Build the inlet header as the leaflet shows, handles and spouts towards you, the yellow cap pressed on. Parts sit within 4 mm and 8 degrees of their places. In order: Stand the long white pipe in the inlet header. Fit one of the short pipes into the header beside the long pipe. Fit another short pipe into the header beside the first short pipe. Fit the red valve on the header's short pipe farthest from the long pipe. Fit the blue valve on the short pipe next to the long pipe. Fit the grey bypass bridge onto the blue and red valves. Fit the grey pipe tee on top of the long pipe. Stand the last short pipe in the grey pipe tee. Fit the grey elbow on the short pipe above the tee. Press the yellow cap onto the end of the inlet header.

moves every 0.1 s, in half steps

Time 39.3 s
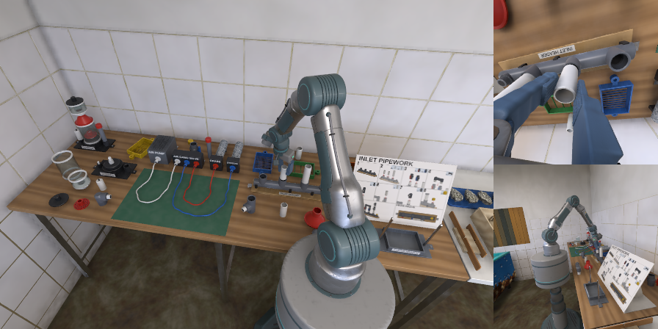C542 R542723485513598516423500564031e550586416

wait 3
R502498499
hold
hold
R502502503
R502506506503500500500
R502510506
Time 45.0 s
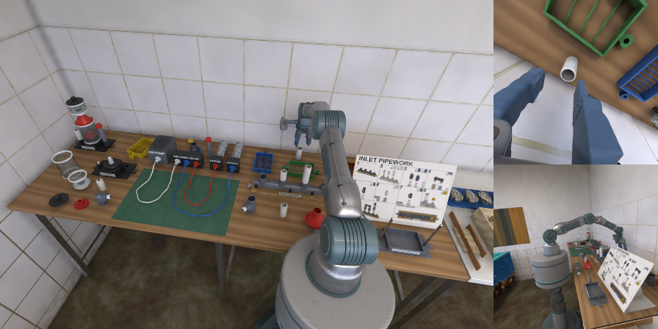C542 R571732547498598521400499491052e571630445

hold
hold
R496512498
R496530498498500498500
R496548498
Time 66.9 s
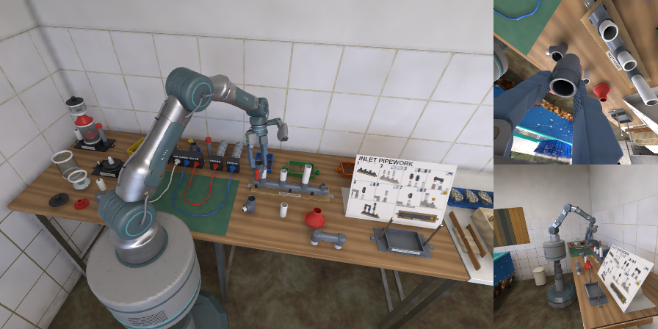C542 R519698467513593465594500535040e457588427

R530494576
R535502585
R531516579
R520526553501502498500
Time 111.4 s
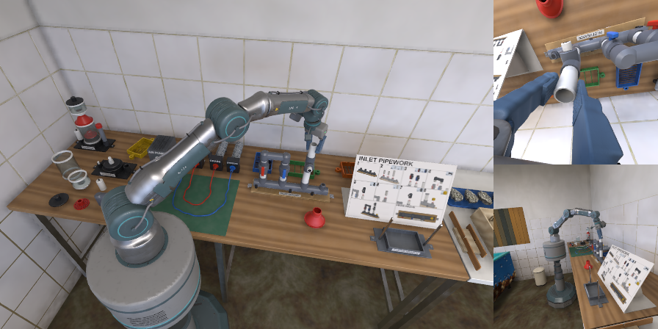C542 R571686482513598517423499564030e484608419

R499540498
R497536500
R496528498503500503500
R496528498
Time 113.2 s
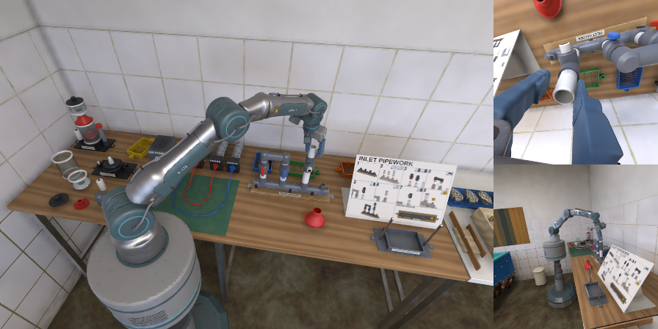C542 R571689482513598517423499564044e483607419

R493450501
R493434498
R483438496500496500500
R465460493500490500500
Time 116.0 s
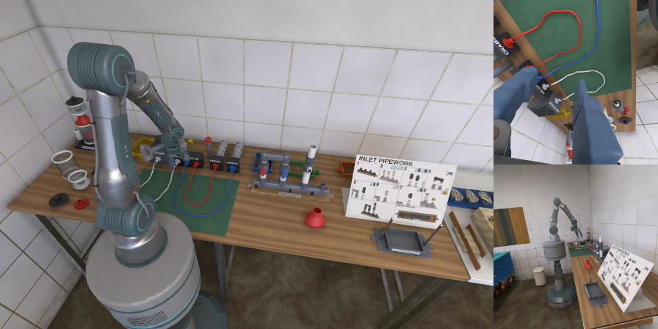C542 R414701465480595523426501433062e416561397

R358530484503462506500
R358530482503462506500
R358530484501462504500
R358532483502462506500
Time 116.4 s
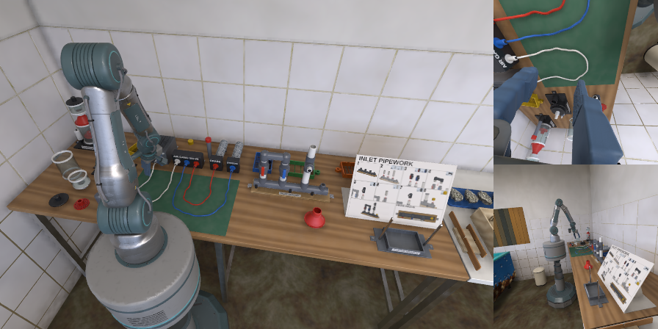C542 R386708462473595518446501416062e407563404

R358532484501462506500
R358534485501464506500
R360534487501464506500
R359538485500464506500
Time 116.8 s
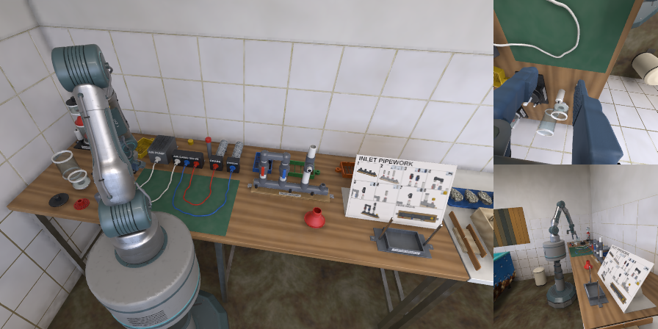C542 R359715458468594511468501405062e394568413

R361540485500462506500
R362544485501464506500
R367550486501466506500
R380554488501470506500
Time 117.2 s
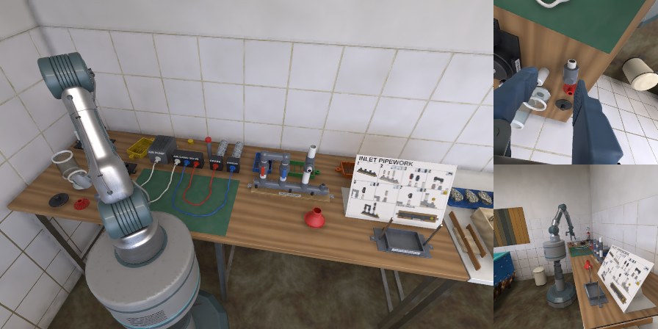C542 R332725455465594503493501400062e377577421

R413550493500478506500
R450540496500488504500
R480520499500494504500
R492506500
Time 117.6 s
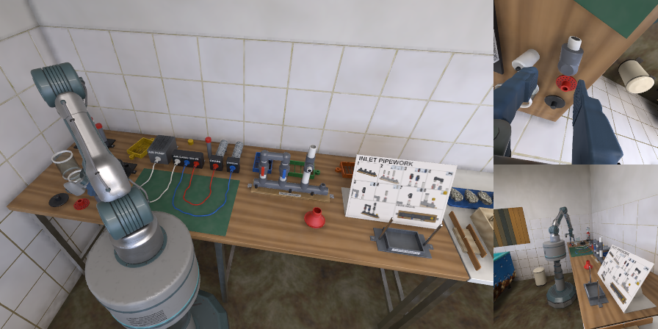C542 R320734454463593499504500400062e367585425

hold
hold
hold
hold
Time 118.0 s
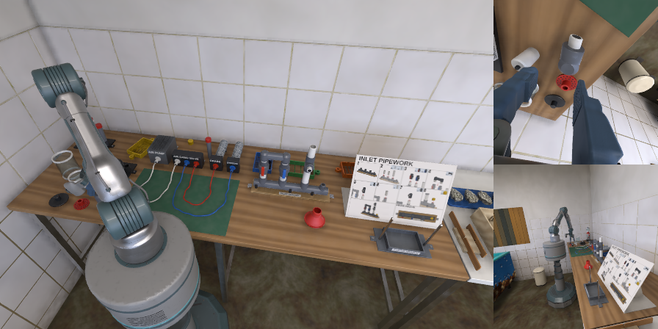C542 R319734454462593499504500400062e367585426

hold
R506498500
hold
hold
hold
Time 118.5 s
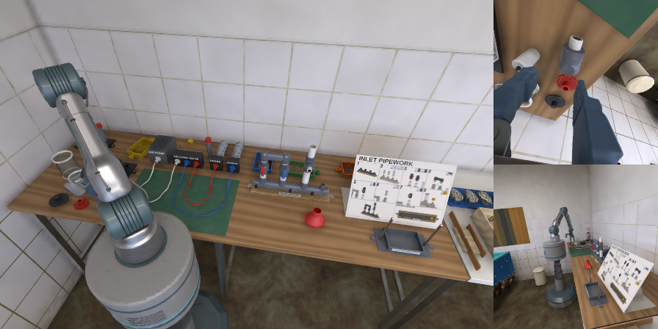C542 R320734454462593499504500400062e367585426

R504516496
R506534492498502500500
R506554494
R504558498500500500493
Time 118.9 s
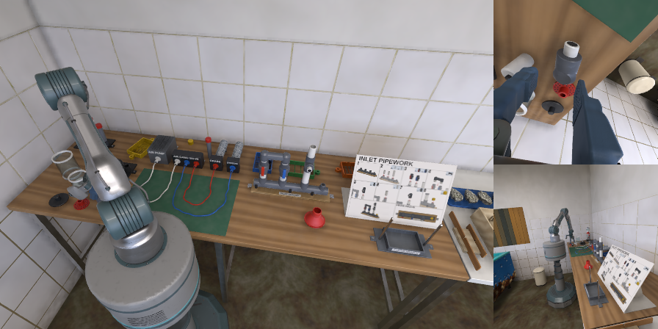C542 R321742453463593498503499400062e364590429

R504554498
R502540498502500500487
R502524500
R502514504
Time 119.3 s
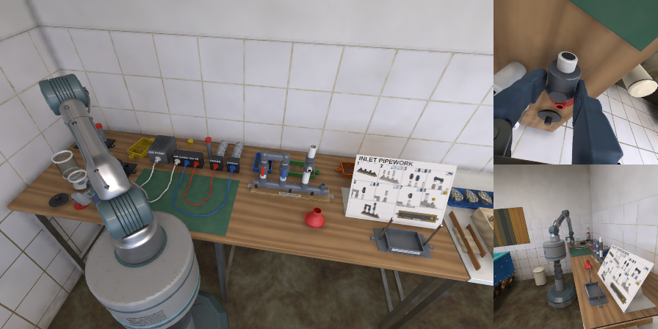C542 R321749453463593499503500400049e360597434

hold
hold
hold
R502498498500500500460
R502498498500500500460
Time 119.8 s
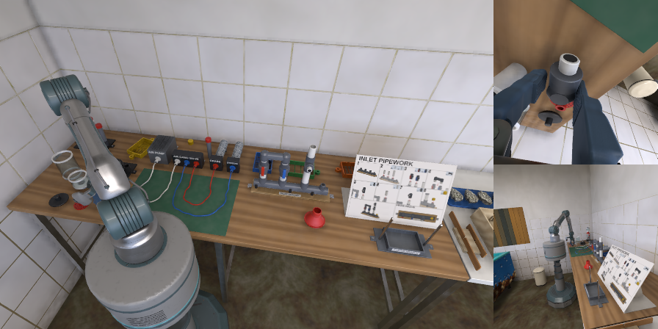C542 R321750454463593499503500400048e360598435

R502498498500500500460
R502498498500500500490
R502498498500500500490
R504498498500500500490
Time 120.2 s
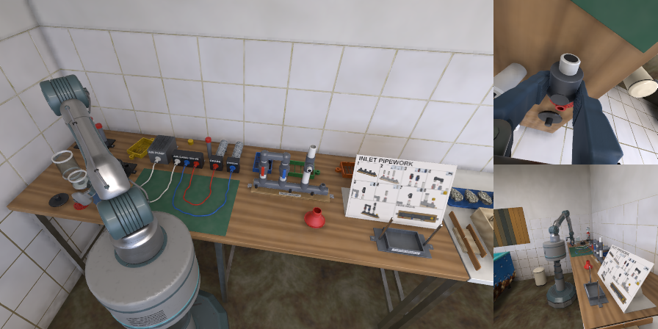C542 R320750454463593499503500400040e360598435

hold
hold
R502498498
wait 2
R504484498
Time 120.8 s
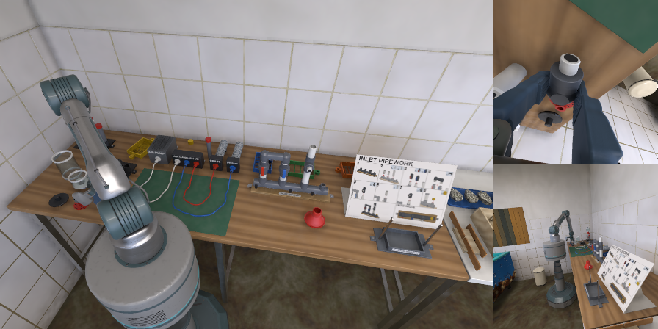C542 R321750454463593499503500400040e360598435

R512468498
R540454502
R574446503
R604442506500502502500
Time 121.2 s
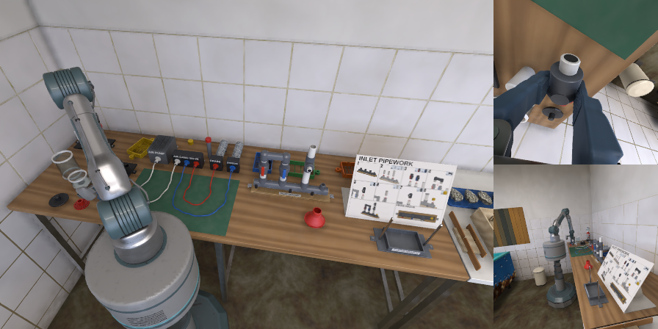C542 R327742455463593499503500400040e367591433

R620442507500504500500
R626444509500504500500
R626446508500506498500
R628448509500506498500
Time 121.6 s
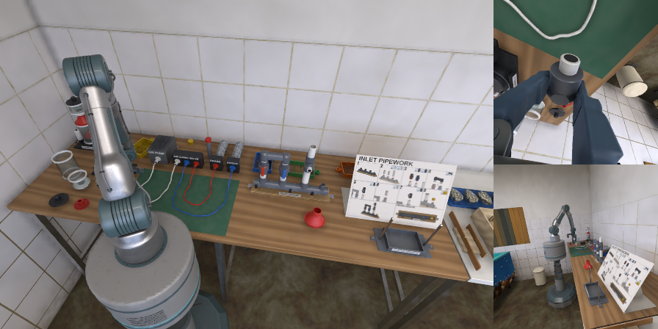C542 R355730458462592500500500400040e387580431

R628448508498508498500
R630450511498510498500
R630450510500512498500
R629452511500512498500
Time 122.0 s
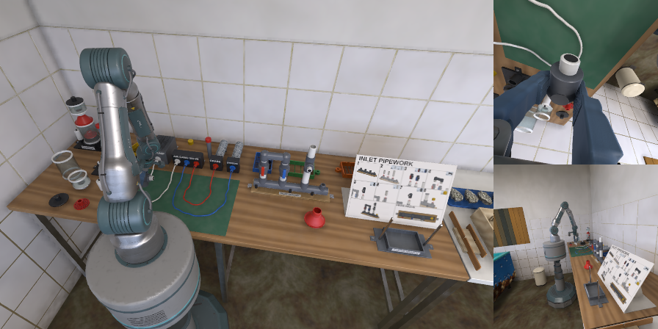C542 R380720460462592503493500400040e405572424

R627452511500514498500
R627452512500516498500
R630452513500518498500
R629454511500518498500
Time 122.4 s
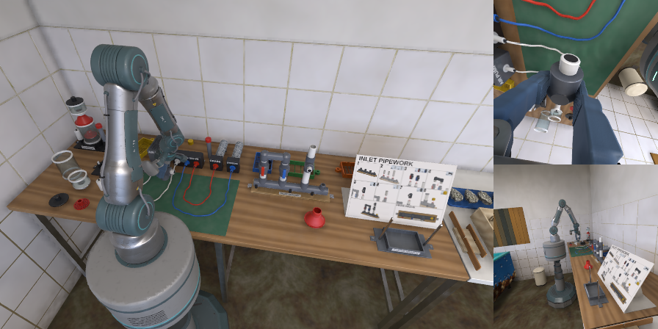C542 R406710463462592507482500402040e419567414

R630454513500520498500
R629454513499522496500
R631454515499522496500
R628454514499524498500
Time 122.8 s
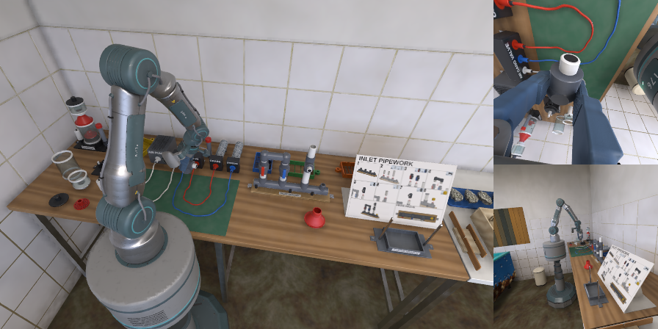C542 R432702465464592512468500405040e428565407

R629454516499526498500
R630454517499528498500
R631454516499528498500
R631456514499530498500
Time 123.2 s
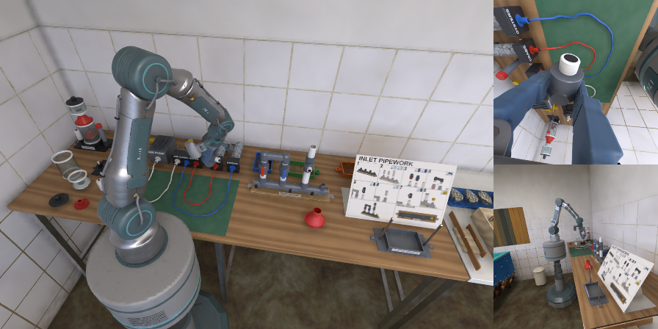C542 R455694468466592517453499412040e436566403

R631456515501532497500
R632456515501534497500
R631456516502534499500
R632458516502536499500
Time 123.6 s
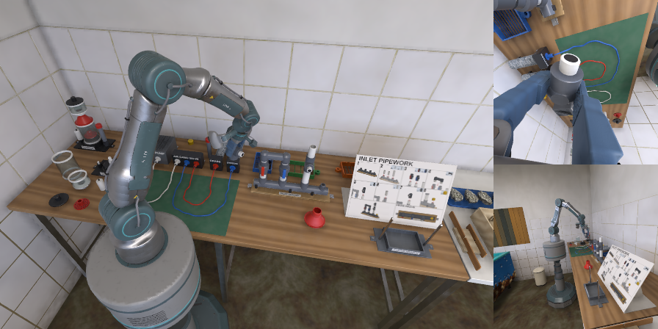C542 R484685472472592525432499427040e444568402

R634460515501538499500
R633460514500540497500
R633460515500540497500
R634460516501542498500
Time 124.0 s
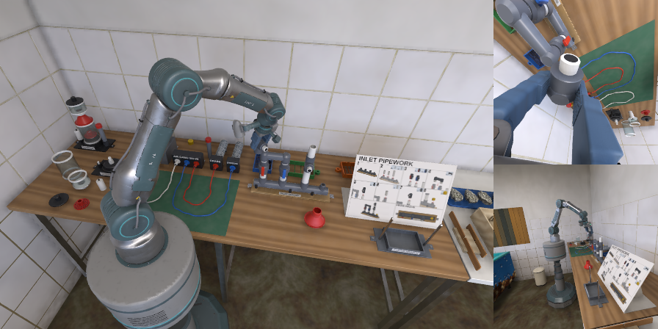C542 R511677475480593532415499448040e454573403

R633462516501544498500
R634464515501546498500
R634466515501548498500
R636468513501550498500
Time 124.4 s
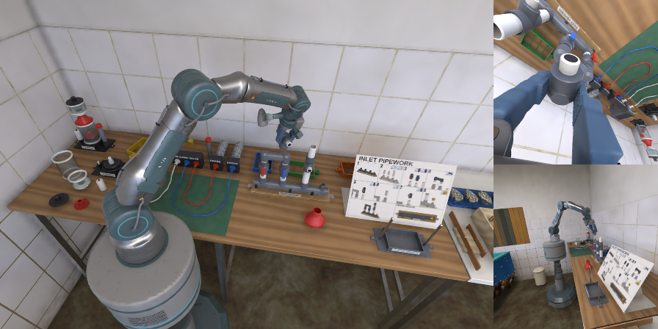C542 R535671477489593536404499473040e465581405

R637472514501550496500
R633480515501552496500
R623490515502548496500
R592506511502538498500
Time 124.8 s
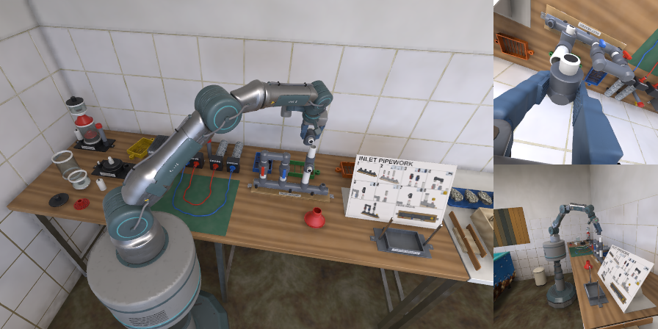C542 R561668480502593537400499507040e478593409

R554514504502522498500
R520512501502510498500
hold
hold
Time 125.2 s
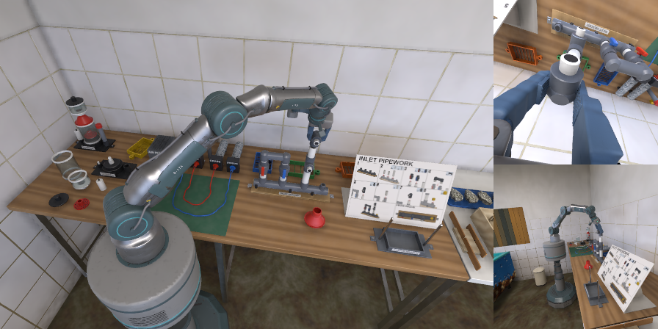C542 R569670481507592538402500517040e482598410

hold
hold
hold
hold
R493496497
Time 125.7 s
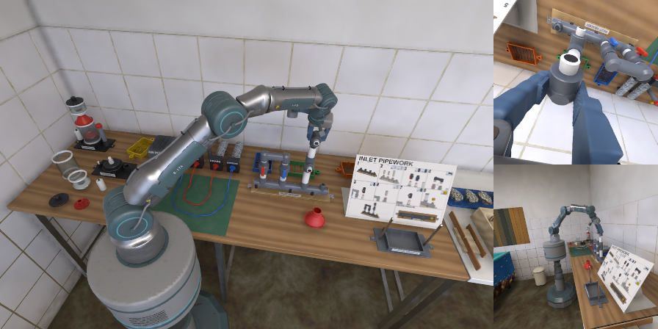C542 R569670481506592538401500517040e482598410

hold
hold
R497498496
hold
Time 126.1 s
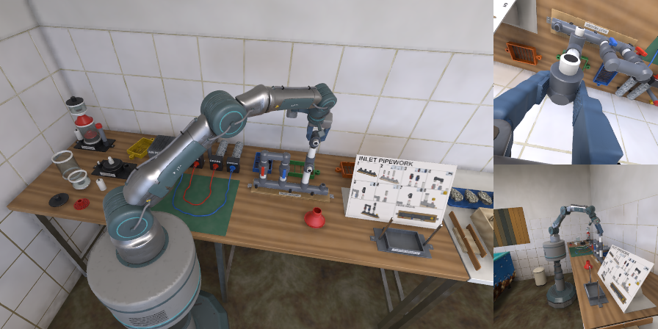C542 R568670481506592537401500517040e481598410

hold
R497502496
R497510496500502500500
R498516498
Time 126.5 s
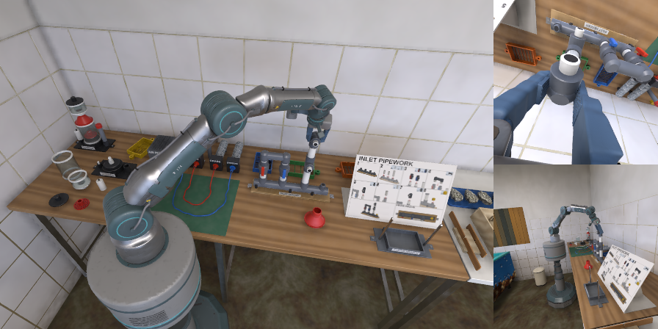C542 R568672481506593537402500517040e481598410

R498516498
R496518499
R496522499500500502500
R496526499
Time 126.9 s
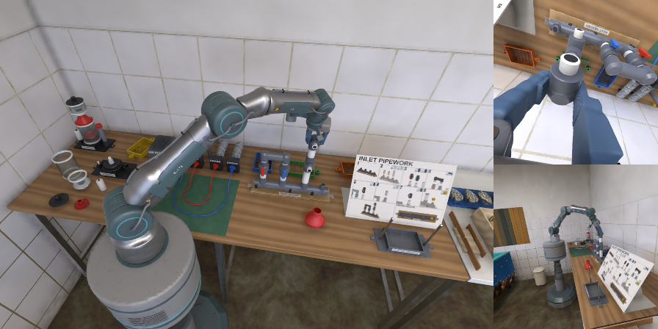C542 R568676481507593537402500518040e482599411

R496532499
R496534499501500504500
R496532499
R496526499
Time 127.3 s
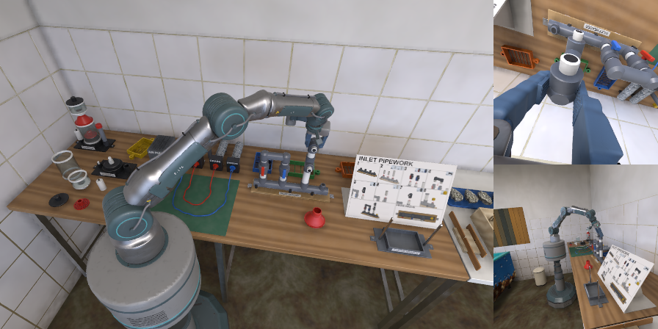C542 R568680481507593537402500518040e483600411

R496522499
R496524501499498506500
hold
hold
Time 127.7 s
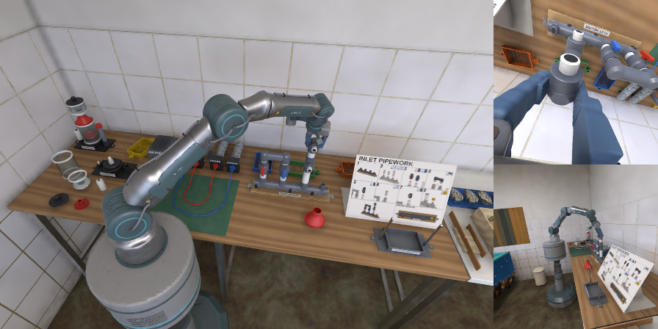C542 R569680481506593537402499518040e483601411

R494524499501500504500
hold
hold
hold
R495510497500500502500
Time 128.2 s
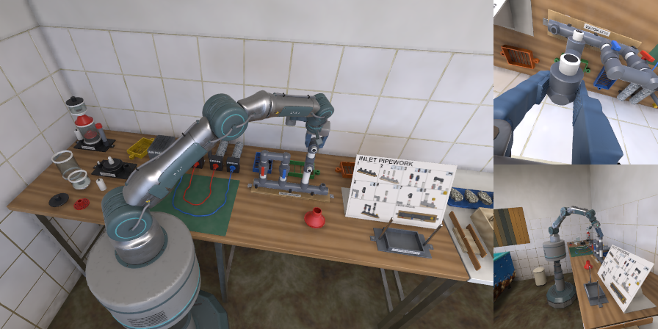C542 R568680481506593537402500518040e483601411

R495498495500500500500
R495496495
R495498495500500500512
hold
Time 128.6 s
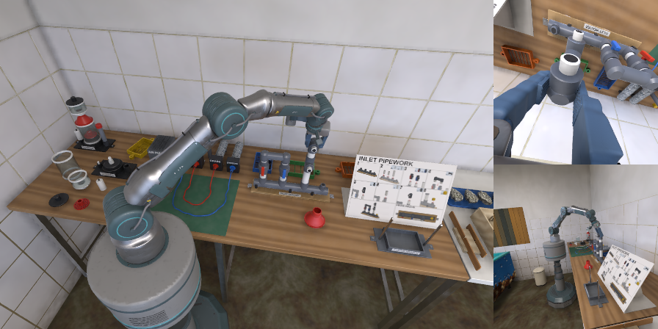C542 R568680481507592537402500518040e482600411

hold
hold
hold
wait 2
R494488499
